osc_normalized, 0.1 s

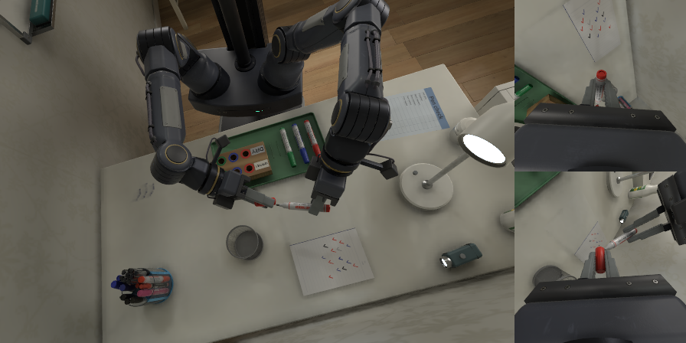R 627 155 181, 19 77 -61, 15 59 80, 16. L 635 264 194, 42 -29 -86, 85 -21 48, 15. Base. Camera 776 246 774, -35 -18 -92, -6 98 -17

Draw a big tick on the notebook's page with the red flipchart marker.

[-0.009, 0.038, -0.027, -0.076, -0.069, 0.050, 1.00, 0.018, 0.014, -0.014, 0.069, -0.065, -0.055, 1.00, 0.000, 0.000, 0.000]
